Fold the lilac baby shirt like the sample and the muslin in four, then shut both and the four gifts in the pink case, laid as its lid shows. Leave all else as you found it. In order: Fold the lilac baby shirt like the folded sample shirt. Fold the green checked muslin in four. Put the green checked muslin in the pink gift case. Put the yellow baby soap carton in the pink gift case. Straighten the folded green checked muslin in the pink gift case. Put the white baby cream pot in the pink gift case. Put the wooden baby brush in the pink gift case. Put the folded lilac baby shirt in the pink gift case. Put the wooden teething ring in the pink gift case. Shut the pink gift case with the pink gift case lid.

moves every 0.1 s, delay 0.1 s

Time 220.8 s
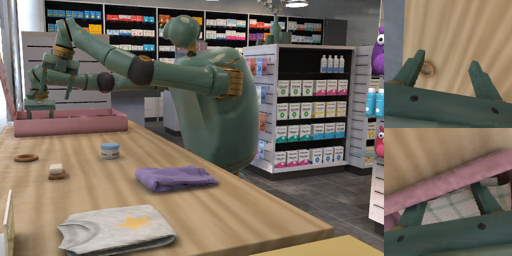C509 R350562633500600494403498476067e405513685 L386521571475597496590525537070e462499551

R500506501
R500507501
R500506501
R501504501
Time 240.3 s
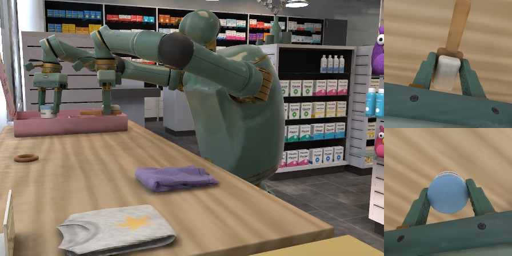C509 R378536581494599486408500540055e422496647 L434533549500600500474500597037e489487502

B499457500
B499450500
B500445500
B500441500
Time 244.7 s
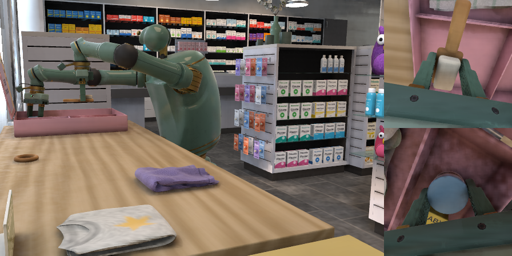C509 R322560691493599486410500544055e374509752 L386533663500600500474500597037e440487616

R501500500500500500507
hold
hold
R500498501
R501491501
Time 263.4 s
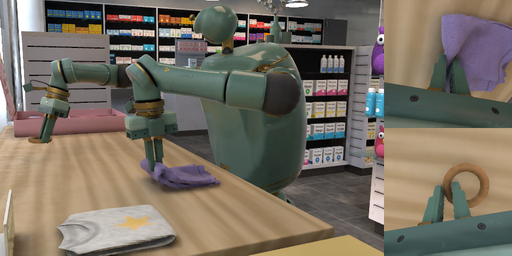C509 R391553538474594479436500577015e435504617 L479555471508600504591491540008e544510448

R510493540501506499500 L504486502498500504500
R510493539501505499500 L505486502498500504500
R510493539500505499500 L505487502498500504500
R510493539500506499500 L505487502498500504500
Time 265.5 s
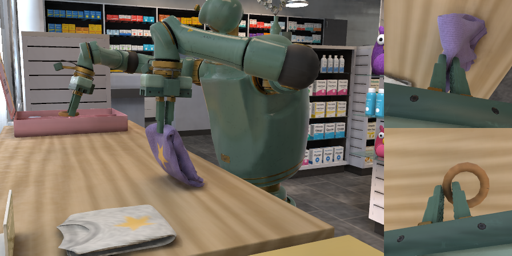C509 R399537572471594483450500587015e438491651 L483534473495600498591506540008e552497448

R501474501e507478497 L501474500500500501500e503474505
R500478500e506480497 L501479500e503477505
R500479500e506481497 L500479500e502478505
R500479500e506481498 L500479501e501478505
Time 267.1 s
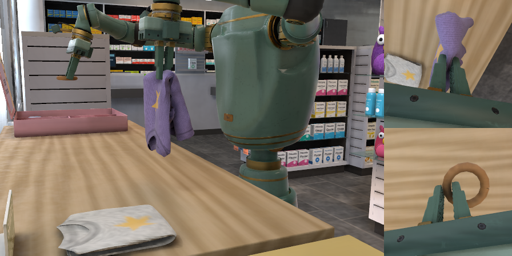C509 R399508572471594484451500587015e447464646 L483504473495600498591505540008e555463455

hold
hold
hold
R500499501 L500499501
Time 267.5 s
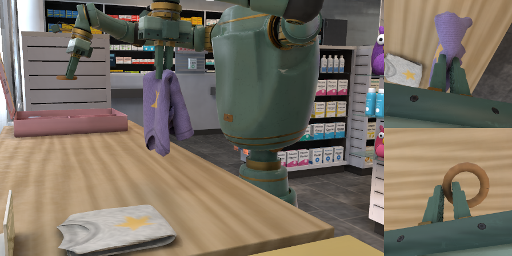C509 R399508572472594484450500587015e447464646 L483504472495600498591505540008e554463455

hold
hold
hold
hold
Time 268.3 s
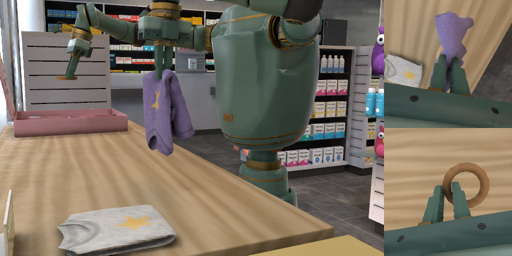C509 R399508572472594484450500587015e447464646 L483504473495600498591505540008e554463455

hold
hold
hold
hold
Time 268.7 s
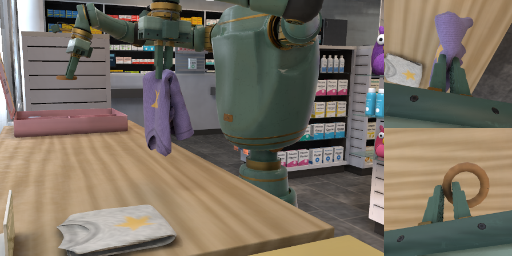C509 R399508572472594484450500587015e447464646 L483504473495600498591505540008e554463455

hold
hold
hold
hold
hold
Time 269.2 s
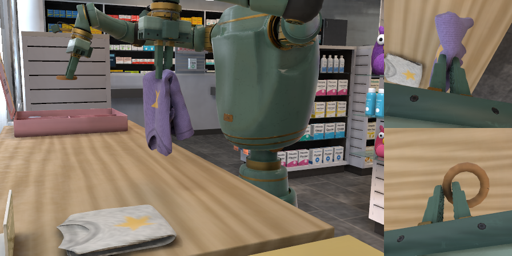C509 R399508572472594484450500587015e447464646 L483504473495600498591505540008e554463455

hold
B500498500
B500493500
B500486500
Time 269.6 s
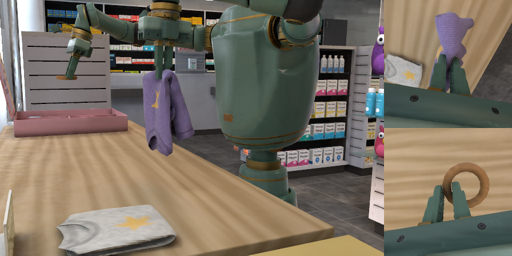C509 R399508573472594484450500587015e447464646 L483504473495600498591505540008e554463456

B500479499
B500472499
B500465500
B500459500
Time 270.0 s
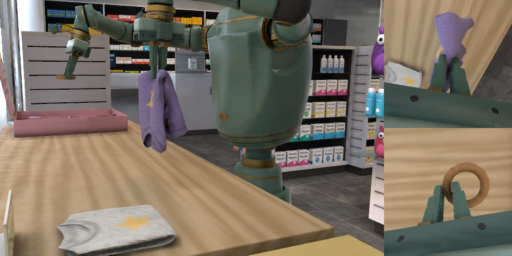C509 R395508582472594484451500587015e444464654 L478504482495600498591505540008e551463463

B499453499
B499448499
B500442499
B500439499
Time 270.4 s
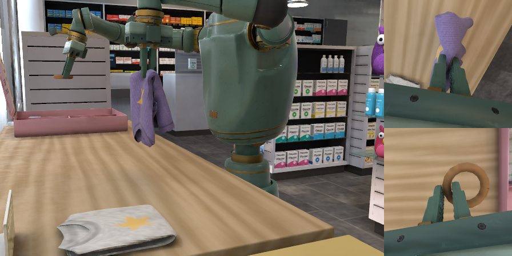C509 R387507601471594484451500587015e436464672 L470504501495600498592505540008e543463481

B499437499
L501499500 B499434499
B500433499
B500432499
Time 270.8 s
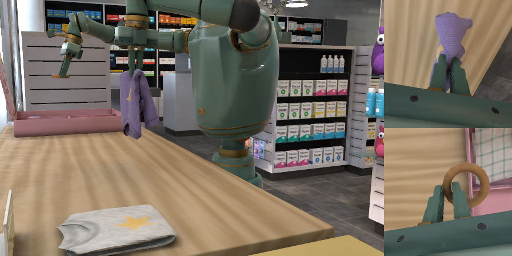C509 R376507626471594484451500587015e426464696 L459504526495600498592505540008e532463505

B500433499
B499433499
B499436498
B500438499
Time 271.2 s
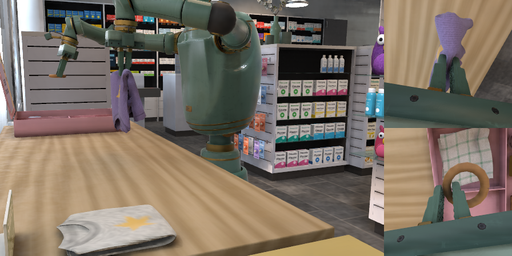C509 R364508653472595484451500587015e414464723 L447504552495600498592505539008e520463531

B500441499
B500446499
B499450499
B499456499
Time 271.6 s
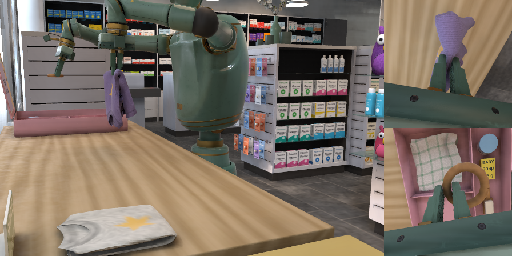C509 R353508677471594484452500587015e403464750 L436504577495600498592505539008e507463558

B500462499
B500468500
B500475500
B500482500
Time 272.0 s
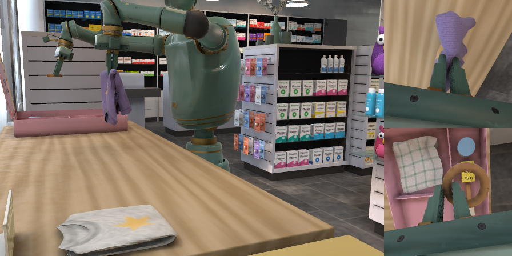C509 R348508690472595484452500588015e397464763 L430504590495600498592505539008e502463571

B500490499
hold
hold
hold
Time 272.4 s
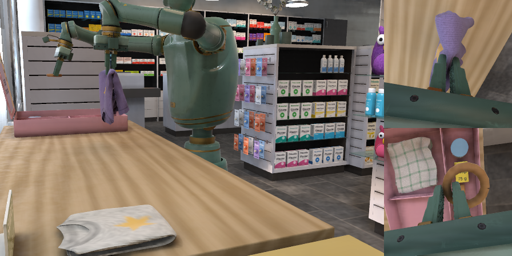C509 R347508693471594484452500588015e396464766 L429504592495600498592505539008e501463574

hold
hold
hold
hold
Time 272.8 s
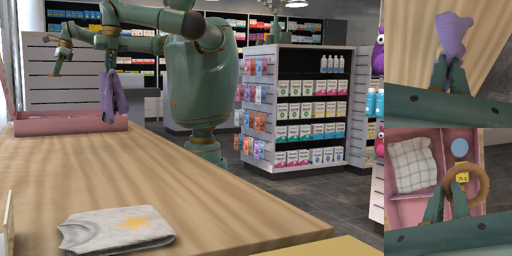C509 R347508693471594484452500588015e396464766 L429504592495600498592505539008e501463573

hold
hold
hold
hold
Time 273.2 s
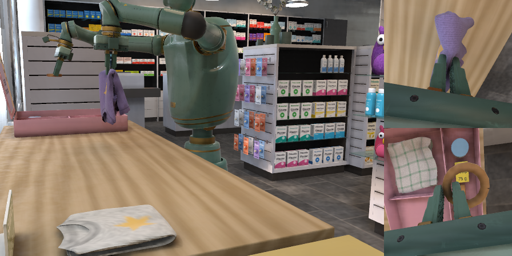C509 R347508693471594484452500588015e396464766 L429504592495600498592505539008e501463573

hold
R503501501 L500500502500498500500
R505503503 L500500503500496500500
R508505504 L499500505500493500500
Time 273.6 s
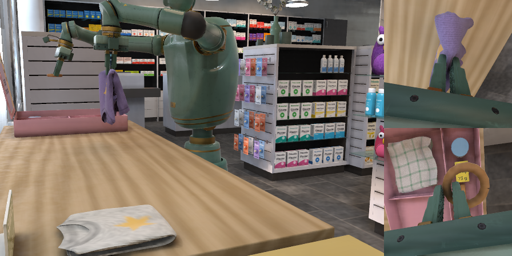C509 R348508693471594484452500588015e396464766 L429504592495600498591505540008e500463573

R510506505500501500500 L499500506500490500500
R513508507 L498501508500488500500
R515510508 L497501509501486500500
R515511508500501500500 L497501510501485500500
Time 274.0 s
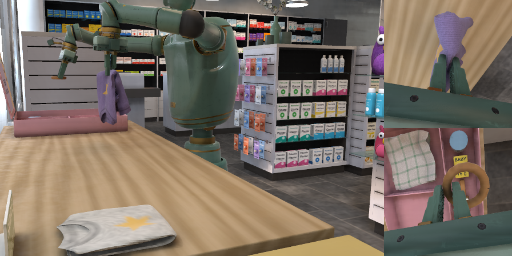C509 R352511695471594484453500588015e397466770 L428505595496600498584505554007e499462574

R515511508 L498501510501485500500
R516511508500501499500 L498501509501485500500
R516511508 L497501510501484500500
R515511508500501500500 L497501510500484500500
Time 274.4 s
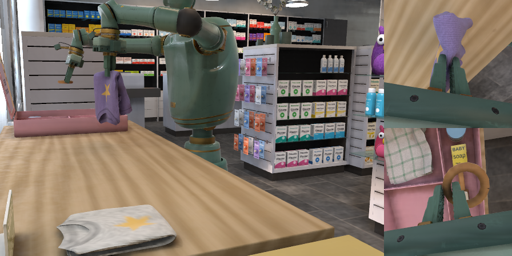C509 R359517699471594485454500589015e398468777 L427506599496600498568504573007e496460575

R515511508500501500500 L497502510500485500500
R516511508 L498502510501485500500
R516511508501501499500 L498501510501485500500
R516511508 L498501510501485500500
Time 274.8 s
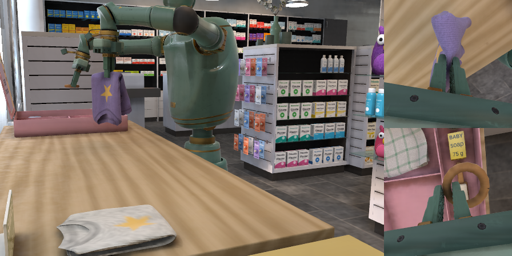C509 R366522702471595485455500589015e399470782 L426507603497600498550503587007e494458576

R515511508500501500500 L497501510501485500500
R515511508500501500500 L497502509501485499500
R516511508500501500500 L497501510501485500500
R516511508500501500500 L498501510500485500500
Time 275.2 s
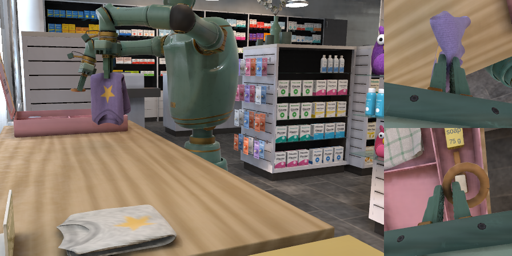C509 R372526706471595486457500590015e401472786 L424507607498600499530502595007e491457578

R516511508500501500500 L498501510500485500500
R515511508 L497501510501485500500
R515511508500501499500 L497502509501485500500
R516511508 L497502509501485500500
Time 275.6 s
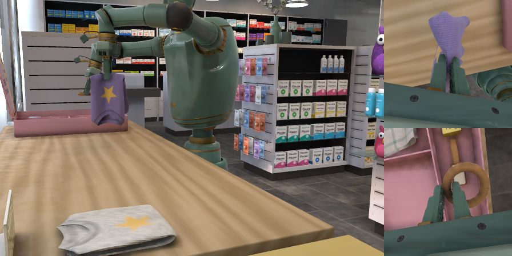C509 R378531709471595486458500591015e402474789 L423508611499600499508501600007e488455579

R516511508500501500500 L498501510501485500500
R516511508 L498501510501485500500
R516511507500501500500 L497501510500485500500
R516511508501502500500 L497502510500485500500
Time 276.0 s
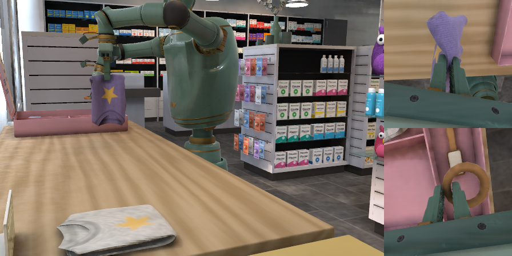C509 R385536712470595486459500591015e404476793 L422509615499600499486501599007e486453581

R515511508 L497501510501485500500
R513510507500501500500 L498501509501487500500
R511508506 L499501507501489500500
R509506504 L499500505501491500500
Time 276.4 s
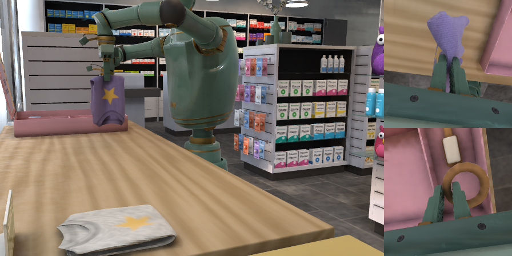C509 R390540715470595487461500592015e405477794 L421510619500600500469500595007e484452582

R506504503 L499500503500494500500
R504502502 L500500502500497500500
hold
hold
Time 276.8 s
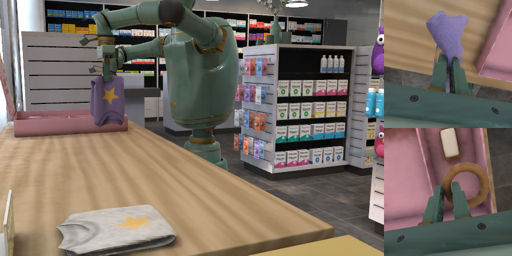C509 R392541716470595487461500592015e406479796 L420510620500600500462500592007e483451583

hold
L500499500
hold
hold
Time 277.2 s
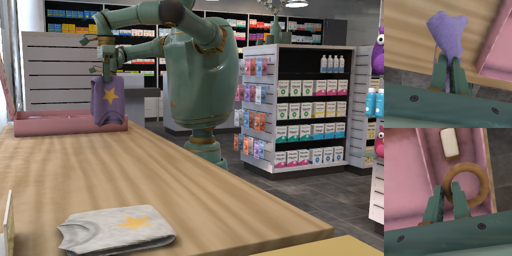C509 R392541716470595487461500592015e406478796 L420510620500600500462500592007e483451583

hold
hold
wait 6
R500502500
R500506500
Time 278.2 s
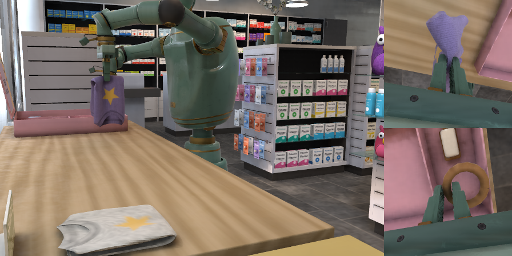C509 R392541716470595487461500592015e406479796 L420510620500600500462500592007e483451583

R501510500
R501513500
R501516500
R501519500
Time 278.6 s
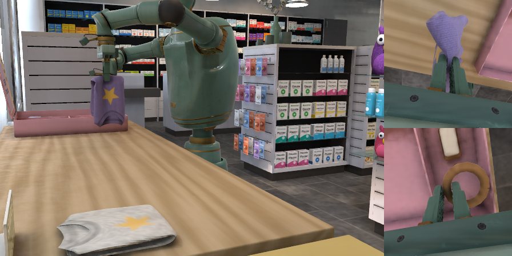C509 R392545716470595487461500592015e406481795 L420510620500600500462500592007e483451583

R501520500
R501520501
R501520501
R501520500
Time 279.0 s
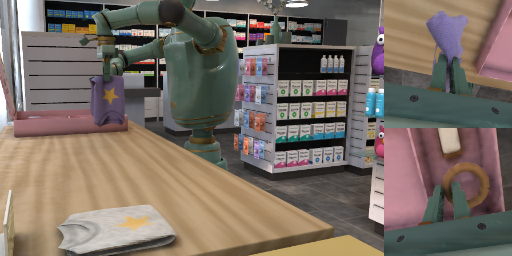C509 R392555716470595487461500592015e407486794 L420510620500600500462500592007e483451583

R501518500
R501515500
R501510500e499502497
R501507500
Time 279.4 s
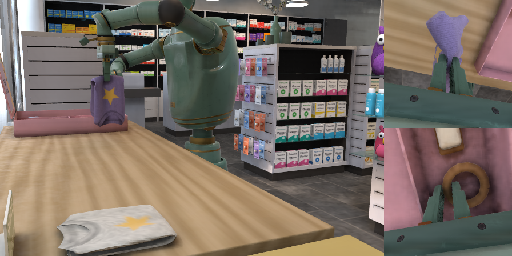C509 R392562716470595487461500592015e407489793 L420510620500600500462500592007e483451583

R500503500
R500501501
hold
hold
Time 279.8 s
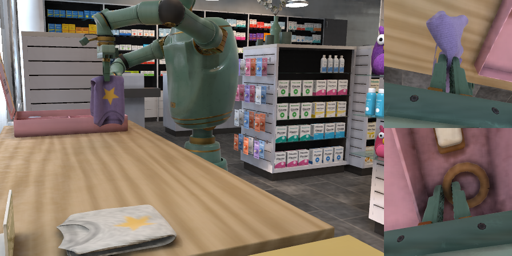C509 R392564716470595487461500592015e407489793 L420510620500600500462500592007e483451583

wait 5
R500501500500500500510
hold
hold
hold
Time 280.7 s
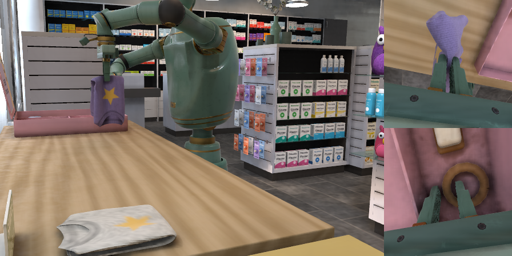C509 R392564716470595487461500592025e407489793 L420510620500600500462500592007e483451583

R501499500
R503493501
R504484502
R505473502
R506466502
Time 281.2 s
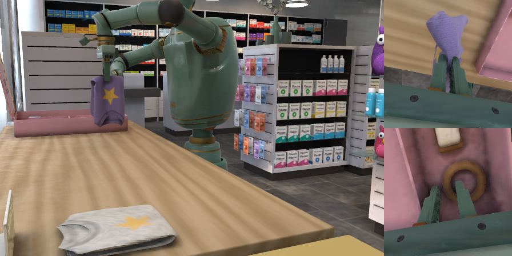C509 R393559717470595487461500592025e407488794 L420510620500600500462500592007e483451583

R504462502
R502463503
R500469502
R500477501
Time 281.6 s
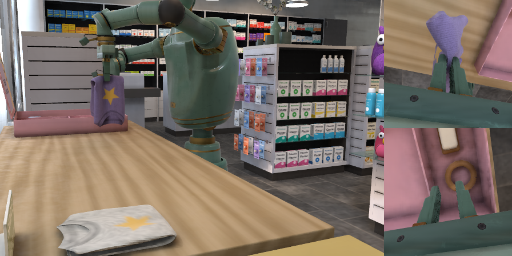C509 R395544718470595487460500592025e407481797 L420510620500600500462500592007e483451583

R500488500
hold
hold
hold
R497495502499499502500 L499501503
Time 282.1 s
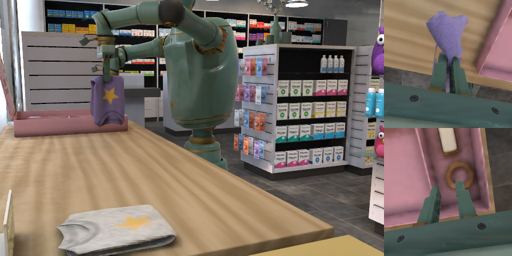C509 R394540718470595487461500592025e407478797 L420510620500600500462500592007e483451583

R492489504498498504503 L496504507
R487483507497496506500 L493506512
R484480509496494508500 L491507515
R482478510495493509500 L490508517
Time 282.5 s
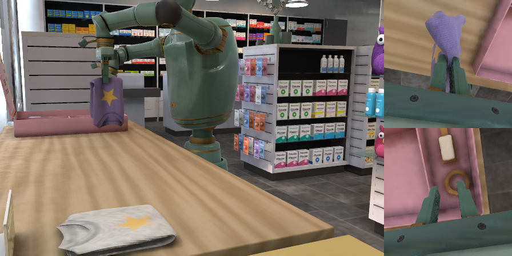C509 R390535720465592483457501590028e408477801 L418512623500600500462500592007e480452584

R482477510495493509505 L490508517499500500500
R482477510496494509500 L491506517
R482478509496494508500 L491505517499500500500
R481478508495493509500 L491504518499500499500
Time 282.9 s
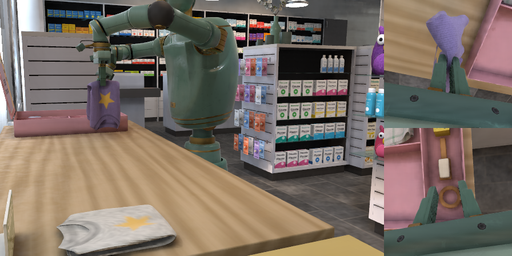C509 R382525724455585472447500585033e416473812 L413516631500600499462501592007e472453590

R480478507494493509504 L492503518499500499500
R479479506493494508500 L493503519498500500500
R478479505492494508500 L493503519498500500500
R477480504492494509500 L492502519498500499500
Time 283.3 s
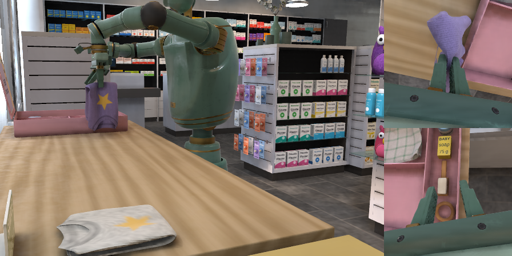C509 R373516726449576459439502579037e423472818 L410517639501600496462504592007e466452597

R477481503492494509503 L492502518498500499500
R476482502492495508500 L493502518498500499500
R476481501491495508500 L494503518498500499500
R477480502491494508500 L493503518497500500500
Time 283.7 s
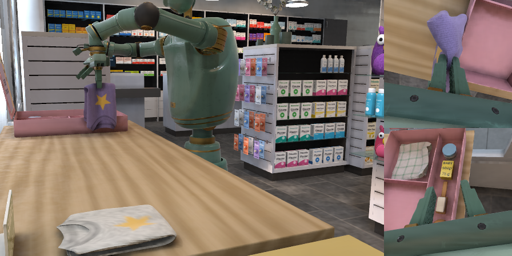C509 R362509727445564447433504574040e426471821 L407518646504600493462507592007e460452604

R477481502491494508503 L493504519497500500500
R477481502491494508500 L493505518497500499500
R476481502491494509500 L493507517497500499500
R476480503492494509500 L493508517497500499500
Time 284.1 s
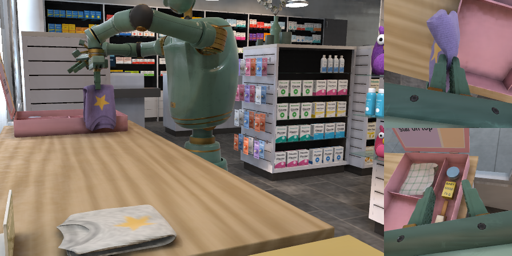C509 R354502727444552435427505568043e427471822 L404520653505599489462512592007e456452611

R477481502492495508504 L494509517497500499500
R478480502491495508500 L494509516497500499500
R478481502491494509500 L494510516497500499500
R477481503492494509500 L494510516497500499500
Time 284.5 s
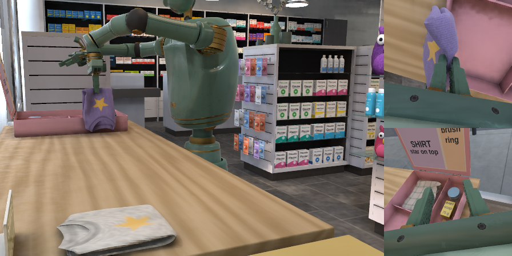C509 R344494728444537425421505561047e426471821 L401524660507599485462516591007e451454620

R476481503492494509503 L495511516496500499500
R477480502492494509500 L495511515496500499500
R478480502492495508500 L494510515497500498500
R483483502493496507500 L495508512497500499500
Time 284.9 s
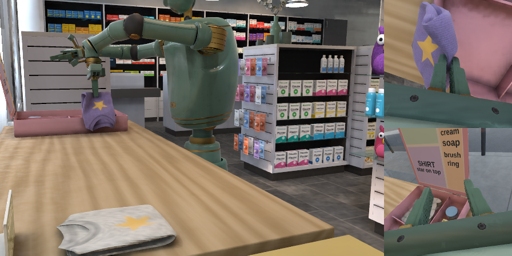C509 R332485729448519417415501553050e421477816 L398530667510597480463523590007e446459633

R488488502494497505500 L497505509
R495493501497498503500 L499503505499500500500
R499497500
hold
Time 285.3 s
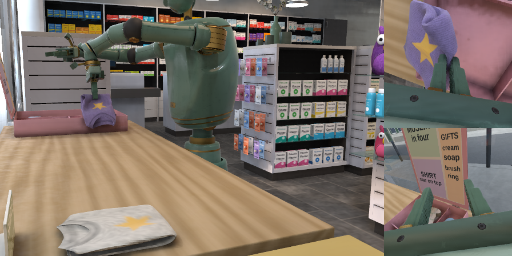C509 R329482730450512414414500550050e419480814 L397531670510597477463525590007e445461637

hold
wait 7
L500501502
L499503504501500501500
L498506507502500501500
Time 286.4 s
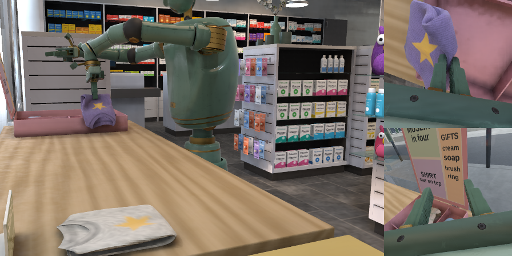C509 R329482729450512414414500550050e419480814 L397532670510597478463524590007e445461637

L497508510503500501500
L496511513504500502500
L495513515504500502500
L495513515504500502500
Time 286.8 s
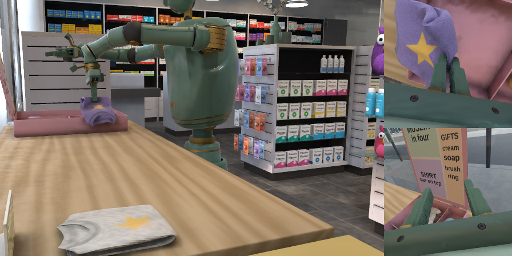C509 R329482729450512414414500550050e419480814 L395536675508598482462519591007e445465640

L495513515504500502500
L495513515504500502500
L495514515505500503500
L495514515505500503500
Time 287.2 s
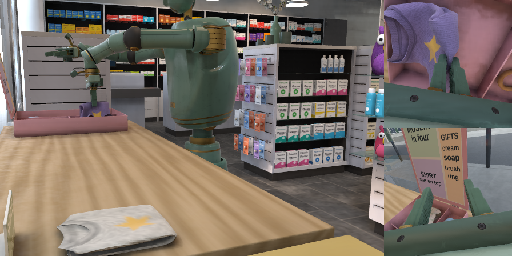C509 R329482729450512414414500550050e419480814 L393542681506599488462513592007e444470644

L495514514504500502500
L495514514504500502500
L494514515504500502500
L494514514504500502500
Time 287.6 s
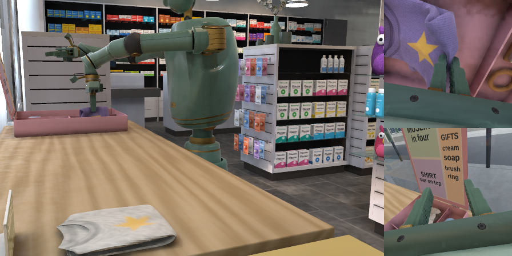C509 R329482729450512414414500550050e419480814 L391547686503600493462507592007e444474647

L495514514504500502500
L496512511503500502500
L497510510503500502500
L497507507
